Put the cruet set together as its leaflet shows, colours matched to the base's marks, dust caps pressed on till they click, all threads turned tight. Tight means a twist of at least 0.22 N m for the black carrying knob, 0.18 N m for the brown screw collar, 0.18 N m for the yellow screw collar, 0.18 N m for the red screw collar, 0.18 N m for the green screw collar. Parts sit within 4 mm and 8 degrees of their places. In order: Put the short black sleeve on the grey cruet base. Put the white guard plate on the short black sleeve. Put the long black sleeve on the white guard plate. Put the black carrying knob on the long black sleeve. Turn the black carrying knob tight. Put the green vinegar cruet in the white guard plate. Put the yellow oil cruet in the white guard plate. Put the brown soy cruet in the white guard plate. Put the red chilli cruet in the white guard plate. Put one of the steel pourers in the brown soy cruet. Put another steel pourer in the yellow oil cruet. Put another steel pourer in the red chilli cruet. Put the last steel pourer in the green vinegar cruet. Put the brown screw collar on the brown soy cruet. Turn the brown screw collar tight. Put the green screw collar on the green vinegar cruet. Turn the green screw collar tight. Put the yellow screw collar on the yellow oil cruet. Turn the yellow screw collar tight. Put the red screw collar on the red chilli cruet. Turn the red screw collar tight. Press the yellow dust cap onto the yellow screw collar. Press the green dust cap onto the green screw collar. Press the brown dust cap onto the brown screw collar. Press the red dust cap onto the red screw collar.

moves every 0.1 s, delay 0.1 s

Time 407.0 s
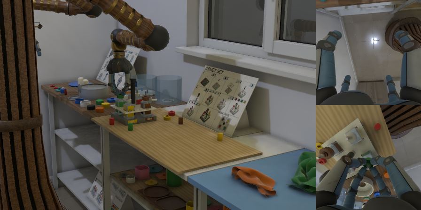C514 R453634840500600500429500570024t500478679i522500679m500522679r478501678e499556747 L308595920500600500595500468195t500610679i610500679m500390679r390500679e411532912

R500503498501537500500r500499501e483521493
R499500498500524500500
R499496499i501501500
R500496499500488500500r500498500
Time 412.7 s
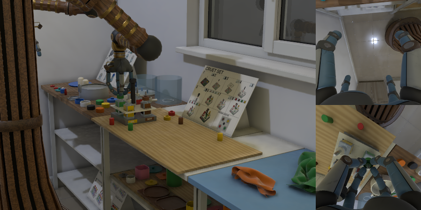C514 R453634840500600500478500597024t500478678i522500679m500522679r478501679e492565743 L308595920500600500595500468195t500610679i610500679m500390679r390500679e411532912

R500497498500467499500r501499500
R500499498500461500500r500499500e520474511
R500499499500465501500
R500501499500477501500i499500499
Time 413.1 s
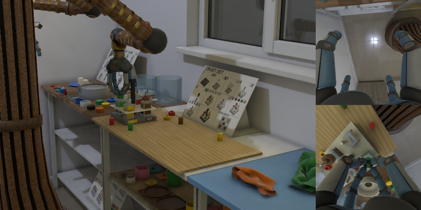C514 R453633840501600500437500578025t500478679i522500679m499522679r478500679e498558746 L308595920500600500595500468195t500610679i610500679m500390679r390500679e411532912

R499505499
R499505498500513500500
R499503498501534500500t500500499m501499499
R499503498501541500500
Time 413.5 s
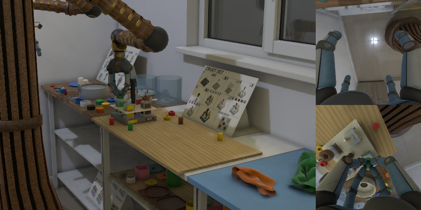C514 R453635840500600500438500579025t500478679i522500678m500522679r478500678e499556747 L308595920500600500595500468195t500610679i610500679m500390679r390500679e411532912

R500503498500537500500r500500501e483521494
R499500499500524500500i500500501
R499496499t500499501i501500501r499500501
R499495498500488500500t500502499i496500498m500496498r504499498
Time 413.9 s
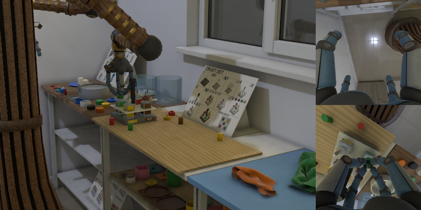C514 R453634840500600500478500597024t500478678i522500679m500522679r478500679e492565743 L308595920500600500595500468195t500610679i610500679m500390679r390500679e411532912

R500497498500467500500t500501500i500500499m500500501r500500499
R500498499500461500500m500500501
R500499499500465500500t500499501i502500501r498500501
R500502499500477500500
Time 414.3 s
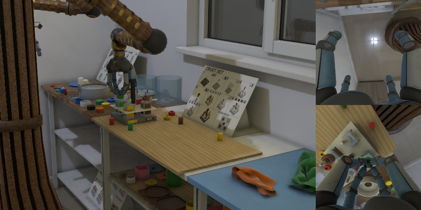C514 R453633840500600500437500578023t500479678i521500678m500521679r479500678e497558746 L308595920500600500595500468195t500610679i610500679m500390679r390500679e411532912

R500506498e503494504
R499505498500499500500
Rm500501500
hold
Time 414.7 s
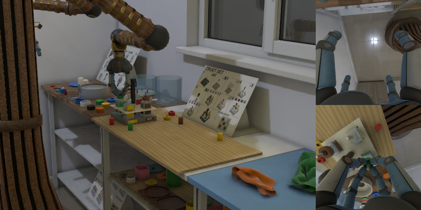C514 R453635840500600500426500568023t500478679i522500679m500521679r478500679e500554747 L308595920500600500595500468195t500610679i610500679m500390679r390500679e411531912

Rm500501500
hold
R500503498500515500500
R500503498500535500500
R499502498500541500500i500500501
